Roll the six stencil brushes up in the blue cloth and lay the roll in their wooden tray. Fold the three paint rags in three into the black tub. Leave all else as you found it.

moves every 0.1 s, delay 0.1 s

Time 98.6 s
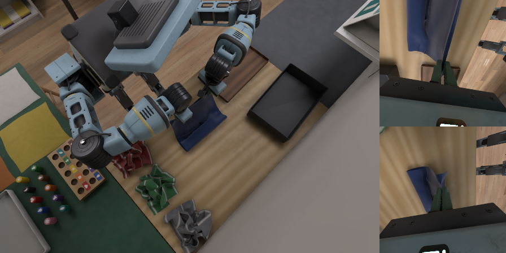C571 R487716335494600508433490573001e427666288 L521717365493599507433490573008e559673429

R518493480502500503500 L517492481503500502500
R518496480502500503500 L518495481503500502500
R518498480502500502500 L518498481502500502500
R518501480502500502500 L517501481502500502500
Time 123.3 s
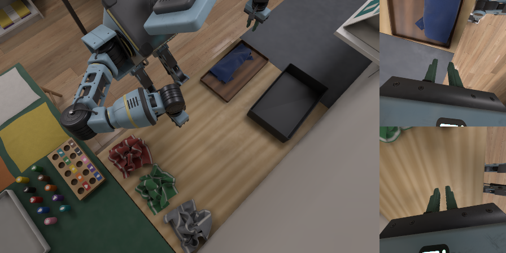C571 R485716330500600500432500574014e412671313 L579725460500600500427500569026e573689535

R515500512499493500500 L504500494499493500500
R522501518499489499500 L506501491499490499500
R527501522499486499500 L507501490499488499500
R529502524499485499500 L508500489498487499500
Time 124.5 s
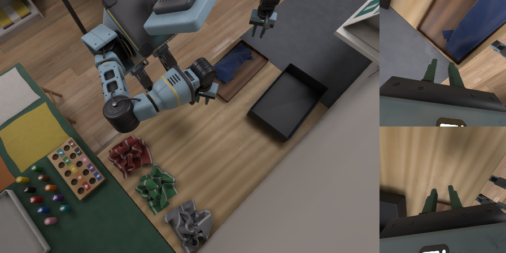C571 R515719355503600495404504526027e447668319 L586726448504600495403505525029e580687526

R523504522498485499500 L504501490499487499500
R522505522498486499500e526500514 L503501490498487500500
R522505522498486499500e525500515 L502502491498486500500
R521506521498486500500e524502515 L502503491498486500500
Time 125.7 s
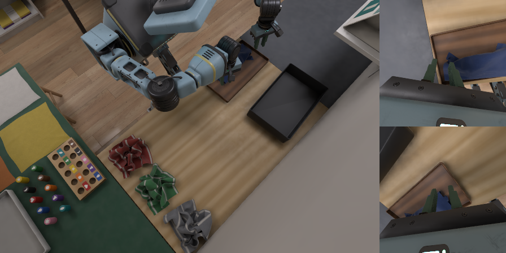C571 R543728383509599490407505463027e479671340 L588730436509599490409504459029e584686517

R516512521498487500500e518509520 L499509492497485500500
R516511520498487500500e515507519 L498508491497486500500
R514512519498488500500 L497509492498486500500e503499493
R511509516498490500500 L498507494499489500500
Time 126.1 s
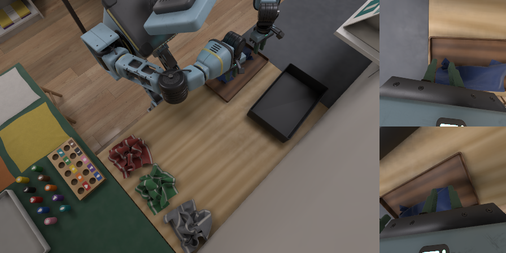C571 R550733392511599488416503445027e487675349 L588734431511599488420502440029e585688515

R507506511499493499500 L498504495498493500500
R503504505 L499503498499496500500
R501501501500499500500
L500500500
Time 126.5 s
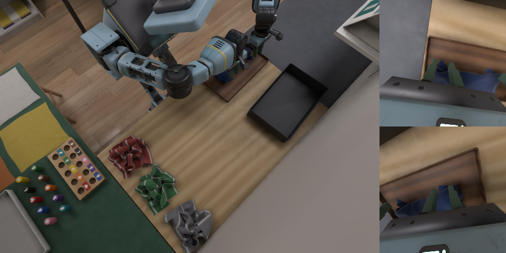C571 R554736397512598488423502437027e490676353 L587736429513598488429500430029e586687513

hold
R500500500500500500495 L499501500500500501497
R501503499 L499503501
R503506499 L499506501
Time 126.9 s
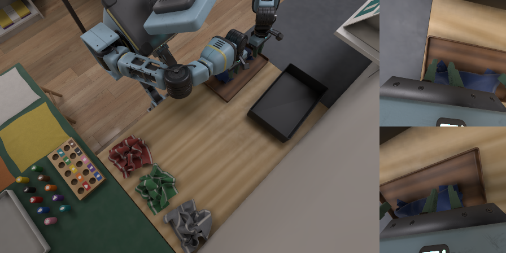C571 R554736397512599488423502436022e490676354 L587736429512599488429500430026e586687513

R503510499501499501500 L497510502501501500500
R503513499501498501500 L496512503501500501500
R503514500501498501500 L496513503501500501500
R501513501501498502500 L496514504501500501500
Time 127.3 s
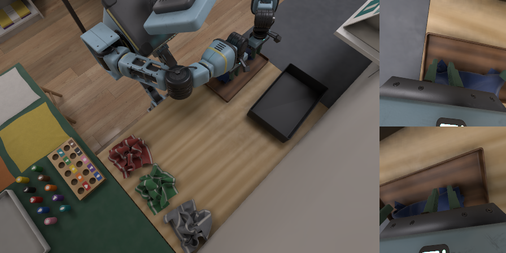C571 R555740397511599489424501435022e491679354 L586740430512599489428500430026e586688513

R499513502 L496514505501500501500
R498512503 L496512505
R497509503 L497509503
R497506503 L498506502
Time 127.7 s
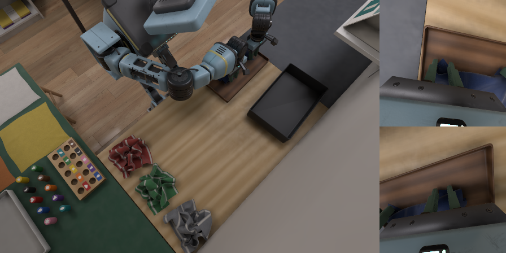C571 R555746397510599490425500434022e492682355 L585746432510599490428500430026e586690514

hold
hold
L500500500
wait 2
R499503501 L499503500
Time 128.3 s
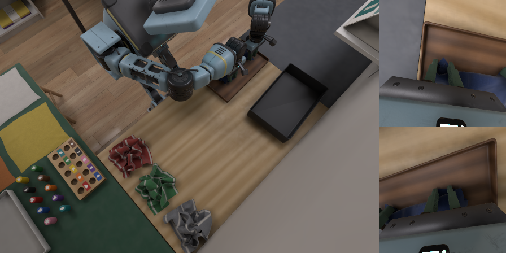C571 R554748398510599490425501434022e492683354 L584748433510599490428500430026e585691515

R499506501 L499506501
hold
R500503500 L500503501501500501497
L500504500
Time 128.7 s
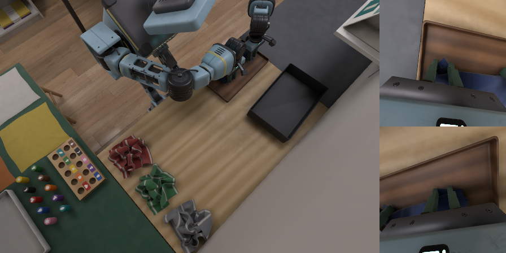C571 R554749398510599490425501434022e492684355 L584749433510599490429500430026e585691515

L500503500500500500500
hold
hold
R500503500501500500497 L500503501501500500497
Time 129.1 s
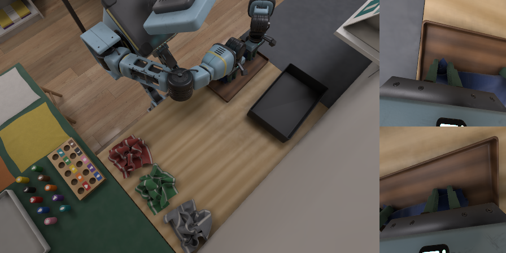C571 R554749398510599490425500434022e492684355 L583749433510599489429500430023e585691515

hold
R500503500500500500497 L501503501501500500497
hold
R501503501500500500497 L501503501500500500497
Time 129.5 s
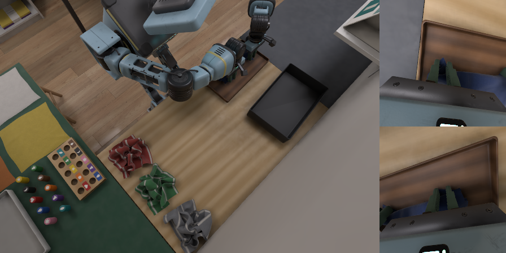C571 R554749398509599490425500434017e492684354 L583749433510599490429500430017e585691515

hold
R501502500501500500497 L501503500500500500497
hold
R500503500500500499497 L500503501501500500497
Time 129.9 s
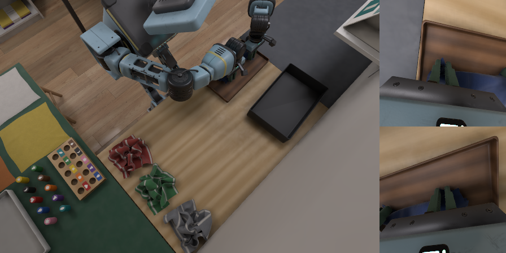C571 R554749398509599490425500434012e492684355 L583749433510599489428499430013e585691515

hold
R500503500500500500497 L501503501501500500497
hold
R501503500500500500497 L500504500500500500500
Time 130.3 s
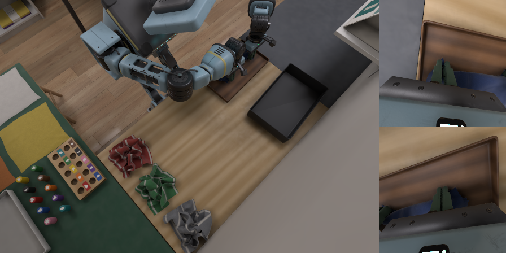C571 R554749398510599490425501434002e492684354 L583749433510599490428500430007e585691515

hold
L501503501500500500497
R501503500500500500506
hold
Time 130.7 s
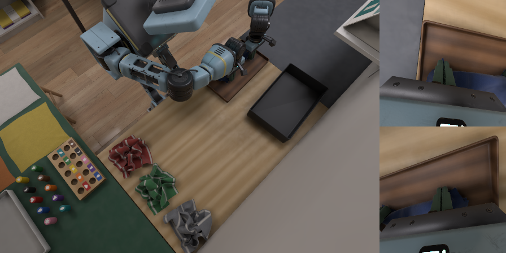C571 R554749398510599490425501434001e492684354 L583749433510599490429500430003e585691515

hold
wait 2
R502500497500500500490 L503501498
R503498494 L506498496
R504494491 L510494494
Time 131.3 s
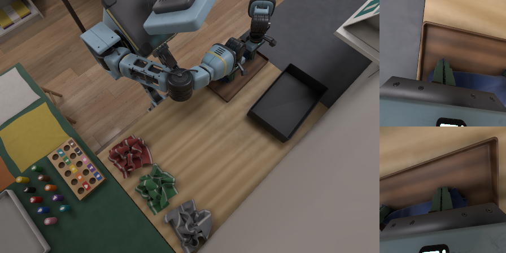C571 R554749398510599490425501434001e492684354 L584749433510599490429500430003e585691515

R504490489 L511491493
R503488489 L511489493
R503488491 L511488493
R503487491 L511487493e503491493
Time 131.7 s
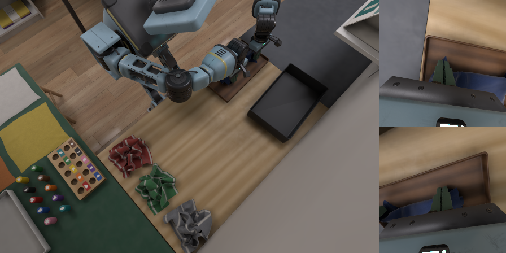C571 R556744393510599490425501434001e491682353 L589744429510599490429500430003e586690512

R502487491 L510487494e502492494
R500490494500500501500 L508489496
R500492497 L506493497
L503497499
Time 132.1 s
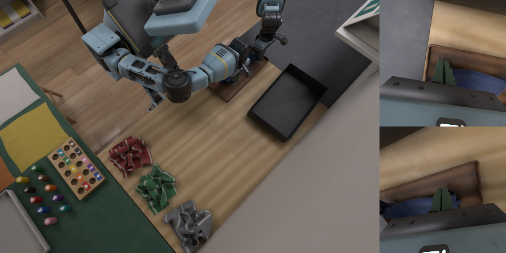C571 R557739390510599490425501434001e490680351 L593739427510599490428500430003e587688510

R500500499
hold
hold
hold
R500495500 L500495500
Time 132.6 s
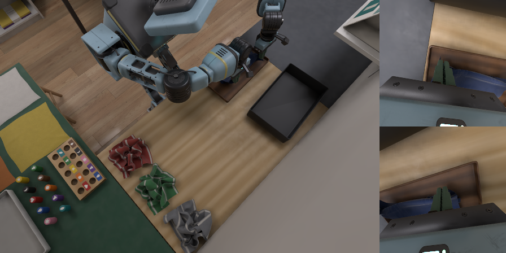C571 R557739390510599490425501434001e489680351 L593739427510599490429500430003e587687509

R499489499500500499500 L500489501
R498483499499500499500 L500483501499500499500
R497479499 L500479502
R496477500499500499500 L499478503500500499500
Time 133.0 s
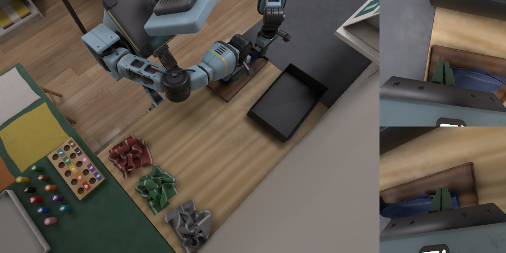C571 R556733390511599489425501434001e489677351 L593733427511599489429500430003e587686510

R496478500 L499478503499500499500
R496478500499500499500 L498478503499500499500
R495478501 L498478503499500499500
R495478503499500499500 L496479504499500499500
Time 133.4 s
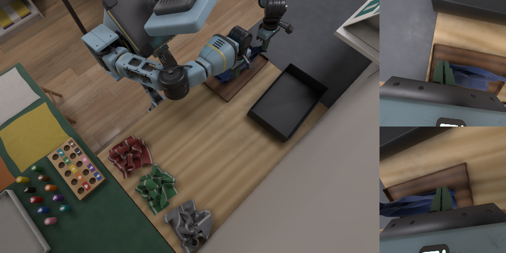C571 R554723390512599488425501434001e487672350 L593723429512599488429500430003e587684511

R495479504498500499500 L495479505499500499500
R493480505498500499500 L494480506499500498500
R492480506499500498500 L493480507498500498500
R491481506499500498500 L492481509e496493508
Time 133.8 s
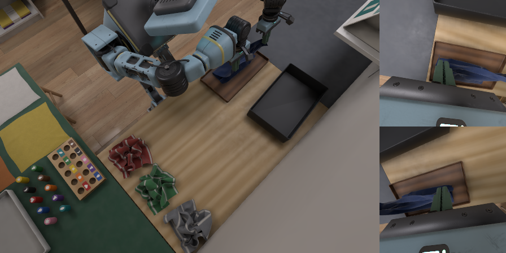C571 R551714392514598486425501433001e485666351 L590714431514598486428500430003e586682512

R490482507498500499500 L491482509499500499500
R490483509498500499500 L491483510499500498500
R490484510499500499500 L490484511499500499500
R489484510499500499500 L489484511499500499500
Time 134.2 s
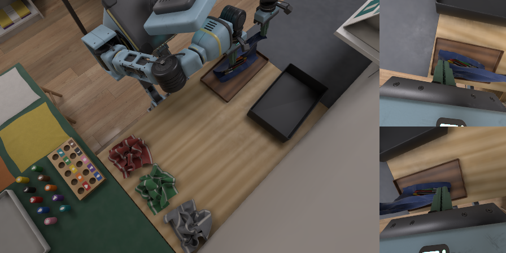C571 R547706396516597483425501433001e484660352 L586706435516597484429500430003e584680516

R489485510499500499500 L490485511499500499500
R491488508499500499500 L492489509499500499500
R494493506499500499500 L494493506499500499500
R497497503e501501500 L497496503
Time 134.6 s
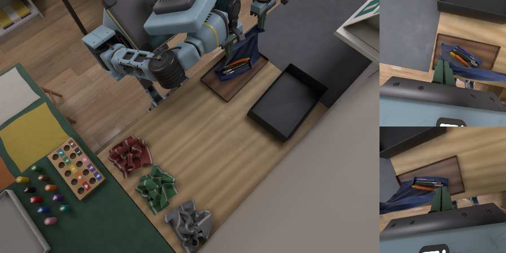C571 R543700400518597482425501433001e482656353 L582700440518597482429500430003e582679519

hold
hold
hold
hold
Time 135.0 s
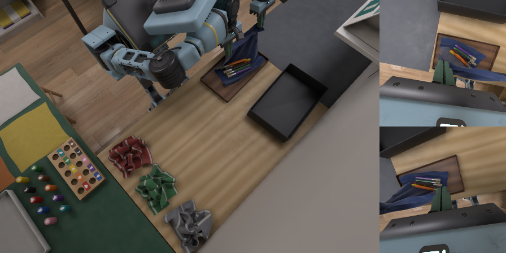C571 R542700400518597482425501433001e482656353 L581700440518597482429500430003e582679520

hold
hold
hold
hold
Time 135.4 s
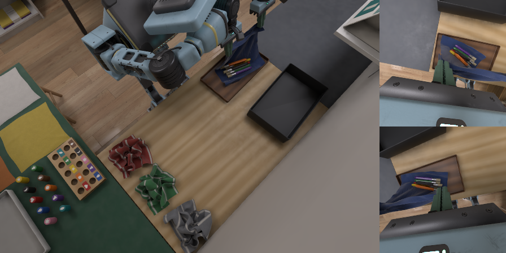C571 R542700400518597482425501433001e482656353 L581700440518597482428500430003e582679520

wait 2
R500499500 L500499500
R500494500e501499500 L500494500e502500497
R500487500e501495500 L499487500e503498495
R500481500e501490501 L499481500e503494494
R499475500500501499500e500486502 L500475501e504491493
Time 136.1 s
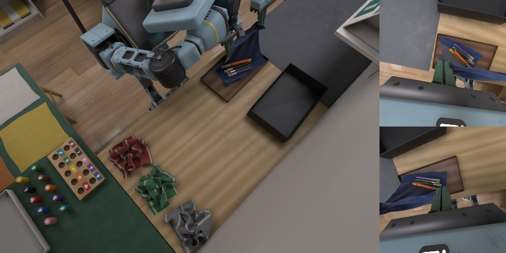C571 R542697400518597482425501433001e483655353 L581697440518597481428500430003e583678518

R499477500e500485502 L500477500499500500500e503490494
R500479500499500500500e499483503 L500479500e502488496
R500481500e499483503 L500481500e501486497
R500482500500500500500e499484502 L500481500e501486496
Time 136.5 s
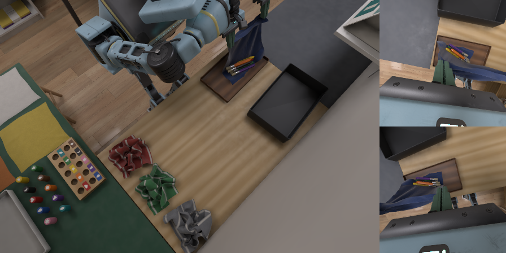C571 R542685400519596481425501434001e482648354 L581685440518596481428500430003e584674516

R500481500e499483502 L500481500e501487496
R500480500e498482502 L500480500e500485496
R500480500e498482503 L500480500e500485496
R500483500e498484502 L500483500e500488496
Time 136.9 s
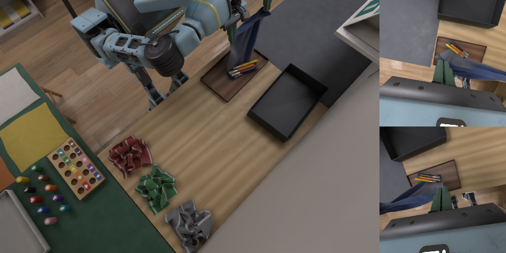C571 R542677400519596481425502434001e482641355 L581677440518596481428500430003e584667514

R500483500e499484502 L500484500e500489496
R501485500e498484502 L501485500e499487498
R501492500e499488501 L501491500501500500500e498490499
R500499499501500501500e500498499 L500499500e500500496
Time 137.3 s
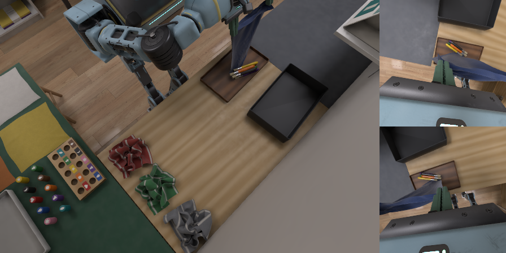C571 R542670400519596481425502434001e481633356 L581670440518596481428500430003e584662513

R500501499 Le500501498
hold
L500497500
hold
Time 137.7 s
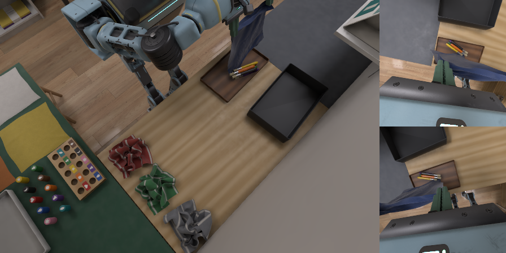C571 R542670400518597482425502434001e481633355 L581670440518597482428500430003e584661512

hold
hold
hold
hold
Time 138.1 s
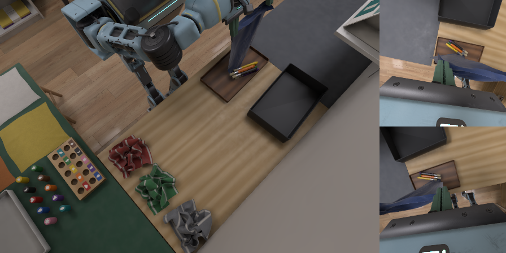C571 R542670400518597482425501434001e481633355 L581670440518597482428500430003e584661512

hold
hold
hold
hold
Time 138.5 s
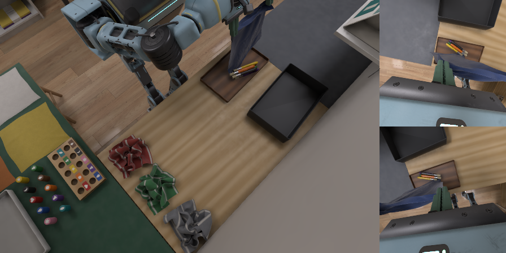C571 R542670400518597482425502434001e481633355 L581670440518597482428500430003e584661512

hold
hold
hold
hold
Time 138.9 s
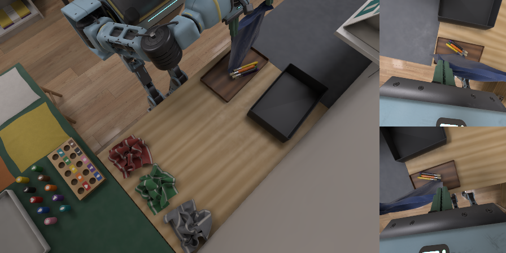C571 R542670400518597482425502434001e481633355 L581670440518597482428500430003e584661512

hold
hold
hold
hold
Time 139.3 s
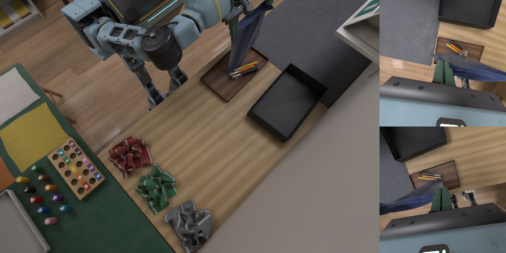C571 R542670400518597482425502434001e481633355 L581670440518597482428500430003e584661512

hold
hold
hold
hold
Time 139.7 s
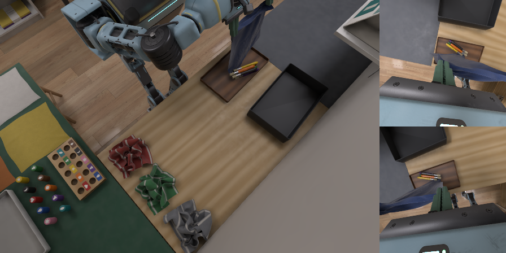C571 R542670400518597482425502434001e481633355 L581670440518597482428500430003e584661512

hold
hold
hold
Re502505500
Re505512500
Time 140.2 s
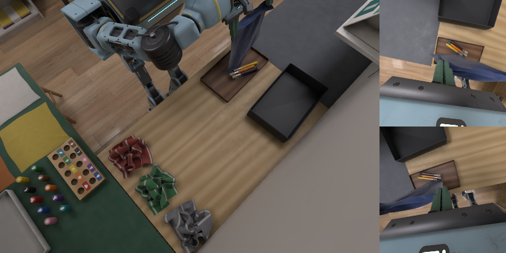C571 R542670400518597482425501434001e481633355 L581670440518597482428500430003e584661512

Re507520499
R500499500e509523502
R500500500500501500500e509524503
R501495499499501499500 L501496500499500499500
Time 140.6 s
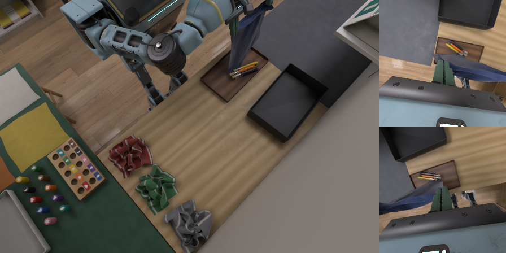C571 R542670400518597482425501433001e484640356 L581670440518597482428500430003e584661512

R502488497497500497500 L502487498497500497500e499490503
R503479496494500495500 L503479496495500495500e498483505
R505473495492500493500 L505473495493499493500e498482503
R507473492491500492500 L507473492491500492500e498485502
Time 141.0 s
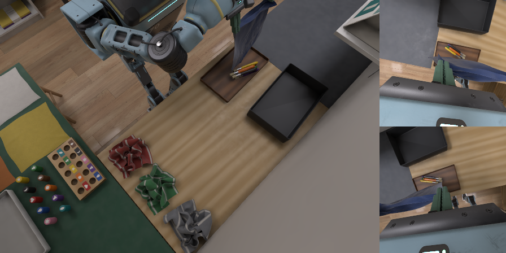C571 R543663399523594476425502434001e484640357 L582663439524594476429500430003e584657513

R509477488491500491500e492478501 L509478488491500492500e498489502
R507485481493500492500e488481493 L507485481492500493500
R502493474495500495500e485488485 L502493473495500495500
R497498469497500497500e482491480 L498498468e506491477
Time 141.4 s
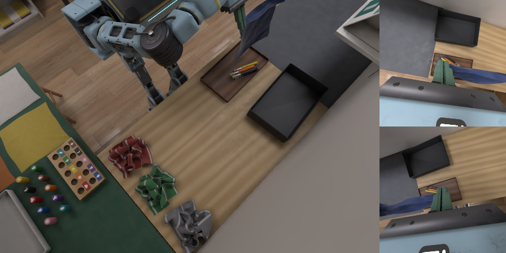C571 R546655393534587465425502433001e481631357 L585655433534587465429500430003e583652513

R494498468e481493479 L495498467498500498500e505489476
R492499469499500499500e480494479 L493499469e505492474
R492499470498500499500e480496480 L492499470498500499500e504493473
R492498470 L491499470498500499500e501489476
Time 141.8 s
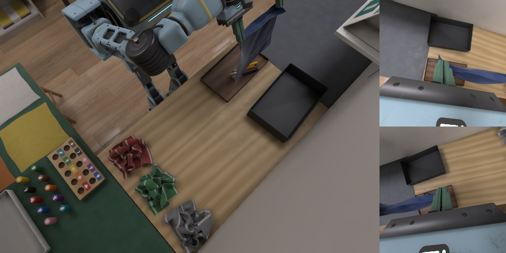C571 R544654380536586463425503433001e472628348 L584654420536586464429500430003e586649501

R491500470499500499500e481501481 L491500469499500499500e501488475
R490499470499500498500e479498482 L491499469499500498500
R490499470498500499500e480500483 L491499470498500498500
R491500470498500499500e480503483 L491500470
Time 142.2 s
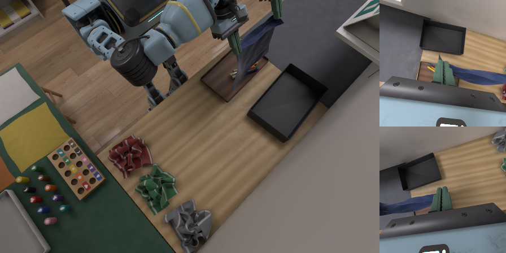C571 R539654365538584461426503433001e463627339 L579654405538584462429500430003e586644489

R491500470 L491500470498500499500
R491500470499501499500 L491500469
R491499470 L491499469499501499500
R491500470498500499500 L492500470499500499500
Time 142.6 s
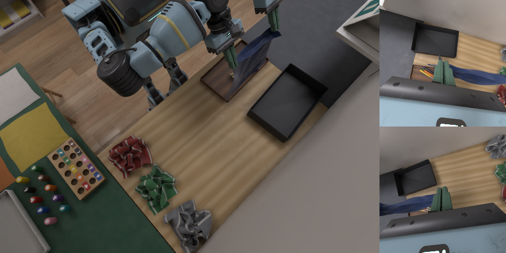C571 R535653352539583459425503434001e455629332 L575654391539583460429500430003e585642477

R492500469 L492500470498500499500
R492500469499500499500 L492501470
R492501469 L492502470499500499500
R492502470499500499500 L492502469
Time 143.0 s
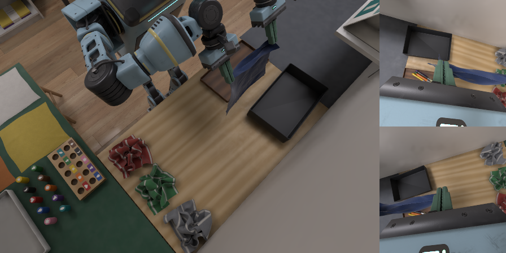C571 R532653340540581458426503433001e447632326 L572654379540582459429500430003e583641464

R492503470 L492502469499500499500
R491503470499500499500 L492503470e489497476
R491503469 L492504470499500499500e488496476
R492504470499500500500 L491504470e487497476
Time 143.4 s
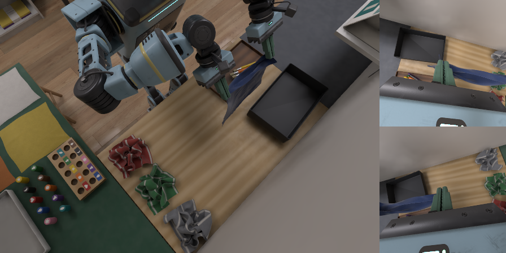C571 R528655325542580458426503433001e439635322 L568655364541581458429500430003e578640452

R492505470 L491505470
R492505470499500499500 L491505470499501499500
R491505469 L491505471
R491506470499500499500 L491505471499500499500
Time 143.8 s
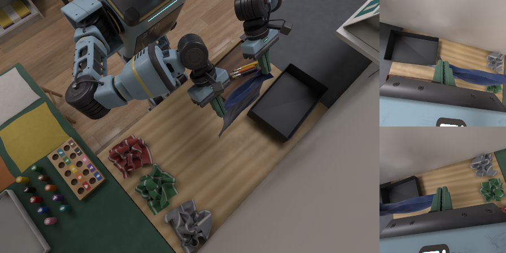C571 R524657312542580457426503433001e432639319 L565657351542580457429500430003e572640442

R491506470e489511495 L491505470
R492504474e491510495 L492505475499500500500
R494504482499501500500 L495504482
R497501490 L498502490
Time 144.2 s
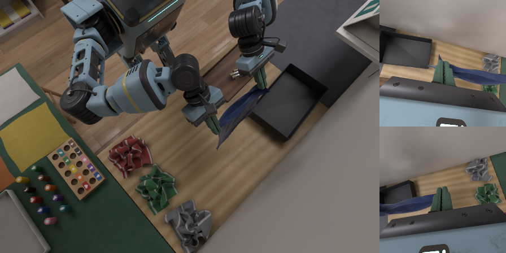C571 R520659300543579456426503433001e426643317 L561659339543579457429500430003e565640432

L499501497
hold
hold
hold
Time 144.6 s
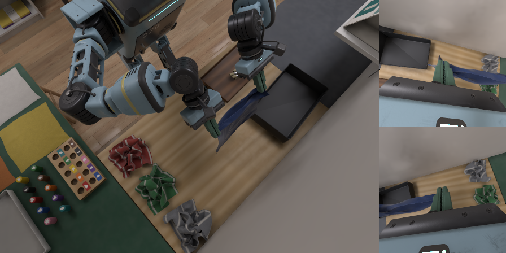C571 R520659298543579455425503434001e425644317 L561660337543579456429500430003e563641430

hold
hold
hold
hold
